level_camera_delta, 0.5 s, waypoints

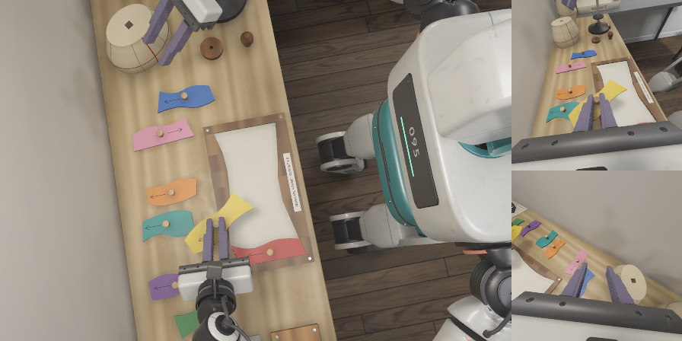R -203 835 375, -54 74 -39, -59 0 81, 46. L -89 916 25, -8 71 70, 99 -3 14, 14. Base. Camera 1039, -1 99 15, 100 1 0

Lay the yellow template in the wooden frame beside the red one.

R500500500 L565541486500545499486 B500500500
